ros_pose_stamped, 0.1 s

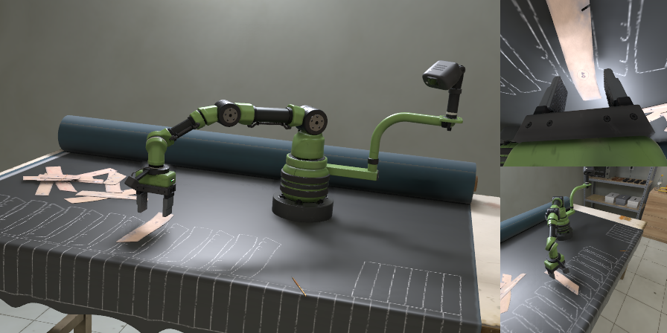R 273 -353 44, 0 0 -100, -7 -100 0, 62. Camera 1814 267 602, -94 -22 -25, -25 97 7
pose: {position: {x: 0.2726, y: -0.3534, z: 0.0439}, orientation: {x: -0.999, y: 0.034, z: -0.002, w: 0.001}}
gripper: {position: 0.0620}

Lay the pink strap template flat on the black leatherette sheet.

pose: {position: {x: 0.2729, y: -0.3538, z: 0.0439}, orientation: {x: -0.999, y: 0.033, z: -0.002, w: 0.001}}
